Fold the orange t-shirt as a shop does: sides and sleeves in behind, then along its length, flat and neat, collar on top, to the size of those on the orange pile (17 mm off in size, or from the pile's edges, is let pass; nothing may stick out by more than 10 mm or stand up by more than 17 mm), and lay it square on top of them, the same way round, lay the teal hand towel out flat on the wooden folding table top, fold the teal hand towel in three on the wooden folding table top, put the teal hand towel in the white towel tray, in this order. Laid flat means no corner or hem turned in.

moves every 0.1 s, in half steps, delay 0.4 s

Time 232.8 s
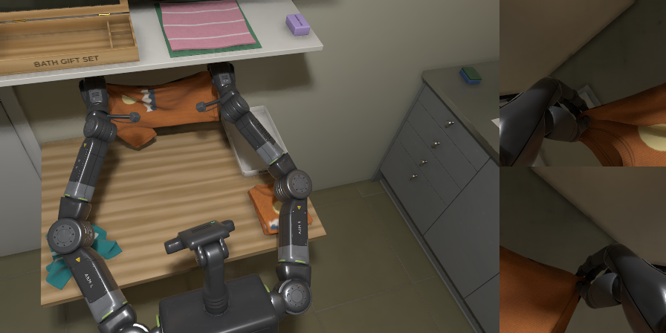C550 R481716532474556579482417553000t516547621i522560626m505558625r487553622l472555609e551746435 L393716503475556579517583447000t516455622i520441625m504441625r487447622l473444609e395747384

R503530487498500498500 L506528489496500499500
R507532484496500499500 L507530484496500499500
R506532482496500499500 L508532482496500499500
R507532478494500499500 L507532478493500497500
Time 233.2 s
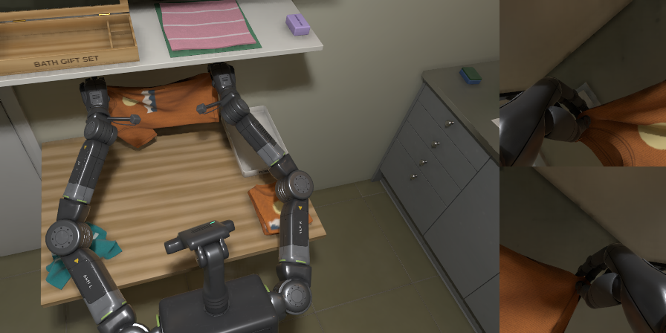C550 R481719531474557578482418554000t516547621i522560626m505558625r487553622l472555609e552748435 L393719503475556579517583446000t516455622i520441625m504441625r487447622l473444609e394748383

R507532474493500497500 L507530474493500497500
R512530469491500498500 L510530469491500498500
R512530463491500496500 L513530464491500498500
R514530460491500496500 L513530458491500496500e477506478
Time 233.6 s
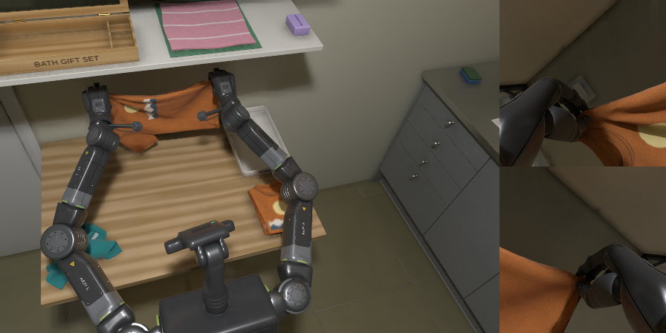C550 R482725529475559577482419556000t516547621i522560626m505558625r487553622l472555609e557751436 L394726500475559577518581444000t516455622i520441625m504441625r487447622l473444609e390752381

R513530456489500496500 L515530456491500496500
R515530454489500496500 L513530454489500498500
R515530454489500496500 L515532454489500498500
R515532456489500498500 L515532456489500496500
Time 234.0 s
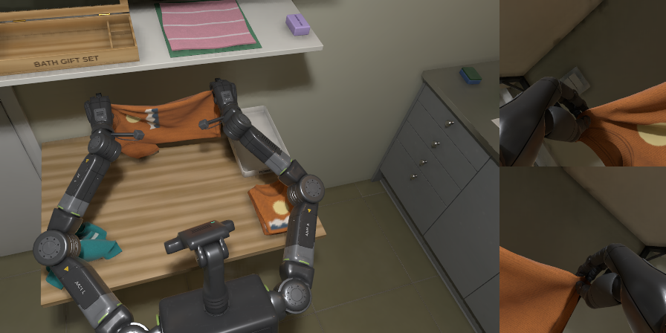C550 R484732523476563574480422560000t516547621i522560626m505558625r487553622l472555609e562753436 L396732494476563574519578440000t516455622i520441625m504441625r487447622l473444609e386755378

R513534458489500498500 L513534458489500496500
R513534458491500496500 L513532458489500496500
R513534458491500496500 L513534458491500498500
R512532461491500498500 L512532461491500498500e483506477
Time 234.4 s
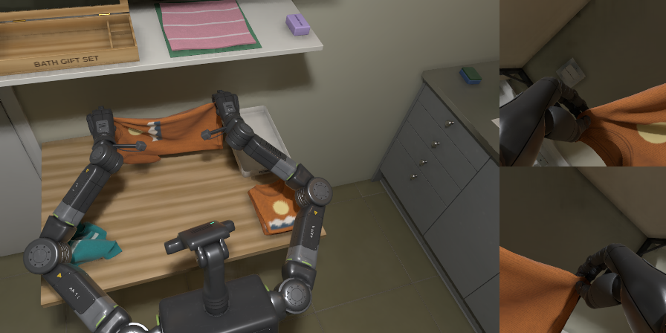C550 R487739514478568569479427565000t516547621i522560626m505558625r487553622l472555609e569755435 L399739486477568570521573435000t516455622i520441625m504441625r487447622l473444609e381756373

R512532461491500498500 L512534461491500498500
R512534463491500498500 L512532463491500498500
R512532463491500496500 L514532462491500496500
R513530464491500496500 L513530464491500498500
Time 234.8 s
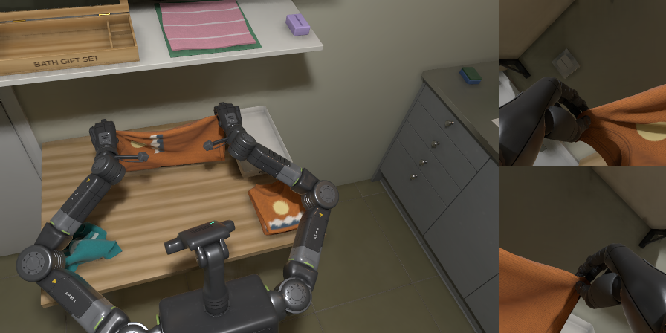C550 R489746506479573565478431569000t516547621i522560626m505558625r487553622l472555609e575757434 L401746478479573565523569431000t516455622i520441625m504441625r487447622l473444609e377758368

R511528465491500498500 L511530465491500498500
R511528467493500497500 L509528467491500498500
R510526469493500497500 L510526469493500497500
R508524472493500497500 L508524472493500497500
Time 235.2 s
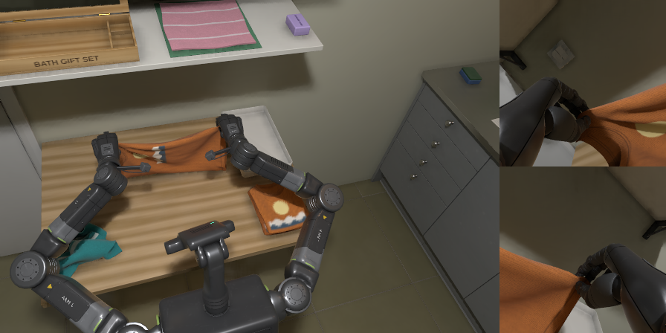C550 R491753499480577561476436573000t516547621i522560626m505558625r487553622l472555609e579759433 L404753471480577561524564427000t516455622i520441625m504441625r487447622l473444609e374760364

R507522474494500499500 L509522474
R507520476494500499500 L507518478496500499500
R508516480496500499500 L506516480496500499500
R505508487 L505510487496500499500
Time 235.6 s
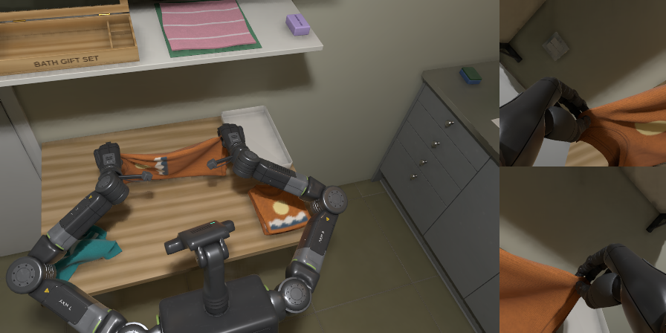C550 R494759493482580558476440576000t516547621i522560626m505558625r487553622l472555609e582760432 L406759465481580557525560424000t516455622i520441625m504441625r487447622l473444609e372762361

hold
hold
hold
hold
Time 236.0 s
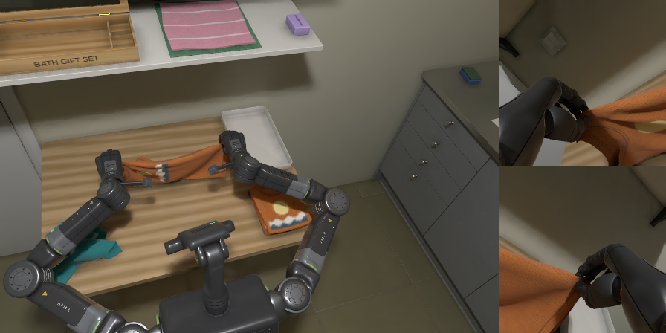C550 R495763489482582555475442578000t516547621i522560626m505558625r487553622l472555609e584762431 L407763461482581555525558423000t516455622i520441625m504441625r487447622l473444609e371763359

hold
hold
R500496498
hold
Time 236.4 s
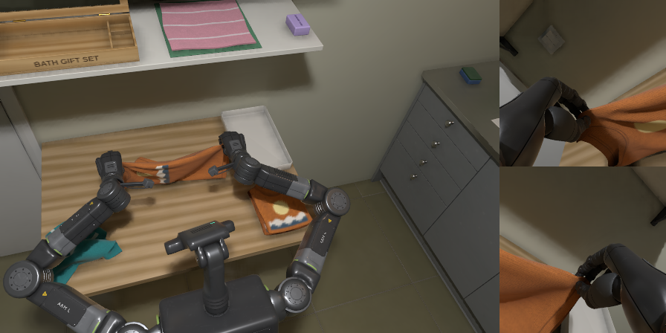C550 R495763489482582555475442578000t516547621i522560626m505558625r487553622l472555609e585762431 L407763460482582555526557422000t516455622i520441625m504441625r487447622l473444609e371763359

hold
L502496498
hold
hold
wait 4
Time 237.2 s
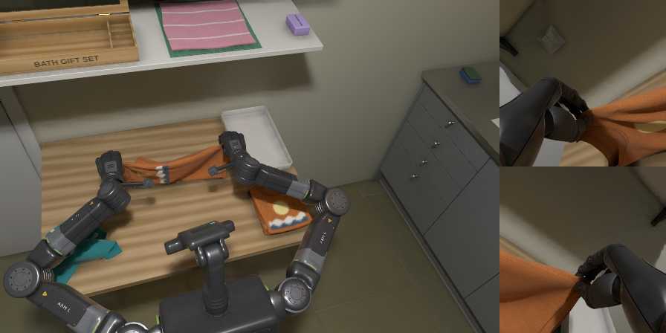C550 R495763489482582555475442578000t516547621i522560626m505558625r487553622l472555609e585762431 L407763460482582555525557422000t516455622i520441625m504441625r487447622l473444609e371763359

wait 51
B493500500
B478500500
B464500500
B458500501
B464500501
L497506507 B478500500
R495510513498500498500
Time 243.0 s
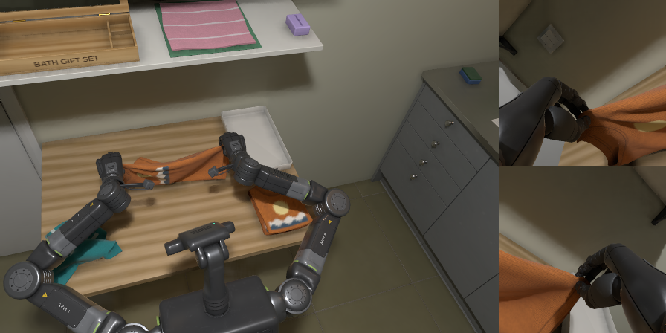C550 R495764487482582554475443578000t516547621i522560626m505558625r487553622l472555609e586762428 L408764458482582554526557422000t516455622i520441625m504441625r487447622l473444609e372763356

hold
hold
hold
hold
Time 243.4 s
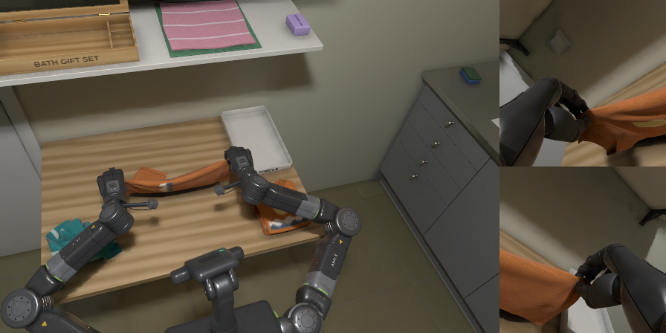C550 R501762470482581555475442577000t516547621i522560626m505558625r487553622l472555609e590762414 L413762441482581555525558423000t516455622i520441625m504441625r487447622l473444609e376763342

hold
hold
hold
hold
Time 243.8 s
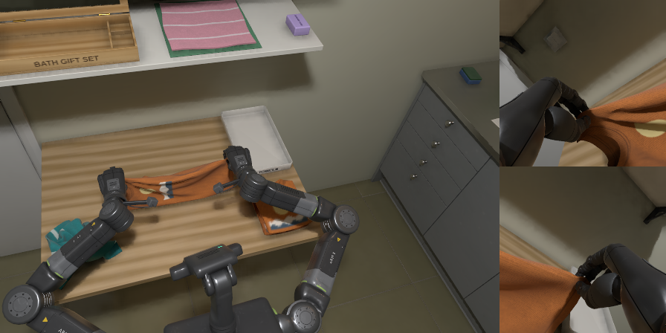C550 R500763472482582554475443578000t516547621i522560626m505558625r487553622l472555609e590762414 L412763444482582554526557422000t516455622i520441625m504441625r487447622l473444609e376763342

hold
hold
hold
hold
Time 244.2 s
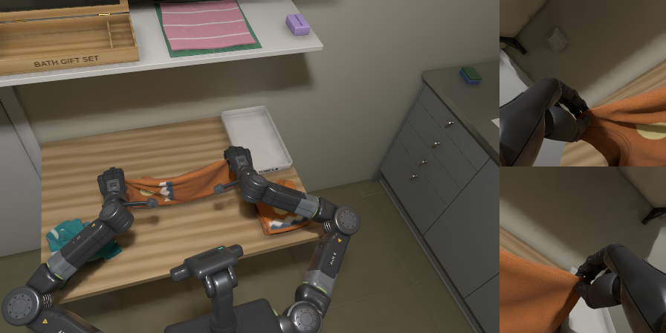C550 R500763472482582555475443578000t516547621i522560626m505558625r487553622l472555609e590762414 L412763443482582554526557422000t516455622i520441625m504441625r487447622l473444609e376763342

hold
hold
hold
hold
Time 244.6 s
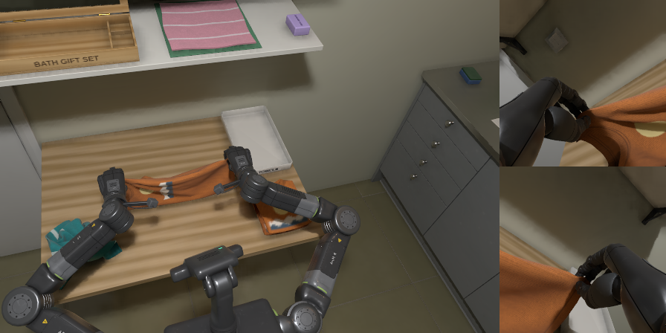C550 R500763472482582555475443578000t516547621i522560626m505558625r487553622l472555609e590762414 L413763443482582555526557422000t516455622i520441625m504441625r487447622l473444609e376763342

hold
hold
hold
hold
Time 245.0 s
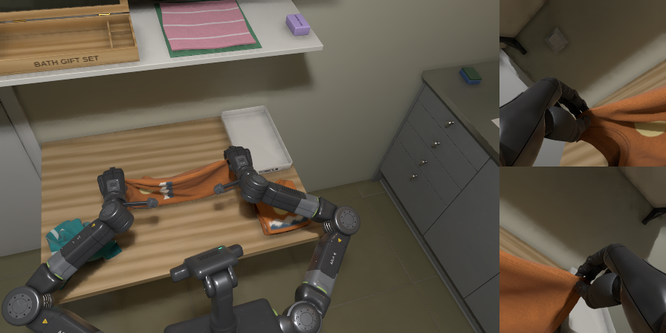C550 R500763472482582555475443578000t516547621i522560626m505558625r487553622l472555609e590762414 L412763443482582555526557422000t516455622i520441625m504441625r487447622l473444609e376763342

hold
hold
hold
hold
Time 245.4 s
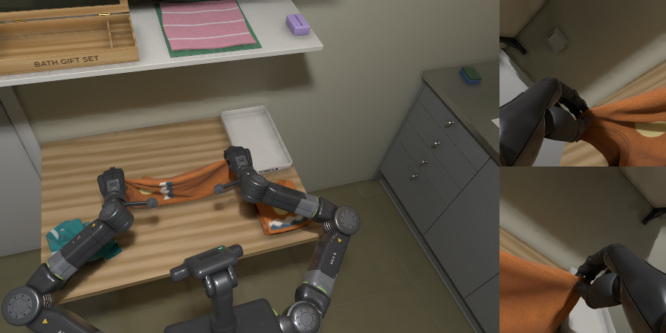C550 R500763472482582555475443578000t516547621i522560626m505558625r487553622l472555609e590762414 L412763443482582555526557422000t516455622i520441625m504441625r487447622l473444609e376763342

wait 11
R500498500 L500498500
R499498504 L499498504 B498500500
R498498509 L498498509 B495500500
R497498513 L497498513 B492500500
R496496517 L495496515 B489500500
R493496522 L493496522 B487500500
R491496526 L491496526 B486500500
